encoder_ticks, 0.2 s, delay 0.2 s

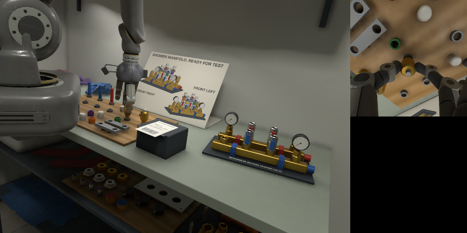R joints -27 28 27 123 -31 38 -27, 337 346 63, 0 1 -100, 5 100 1, 23, tips 0 -26 175, 30 119 162, 0 21 177, -30 118 163. Torso joints 755. Camera 172 -561 330, 36 88 -30, 93 -34 12
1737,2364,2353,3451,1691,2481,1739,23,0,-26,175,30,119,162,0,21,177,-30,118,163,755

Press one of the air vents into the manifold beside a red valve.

1744,2351,2361,3451,1698,2495,1727,8,0,-5,167,30,106,171,0,-10,163,-30,107,171,755
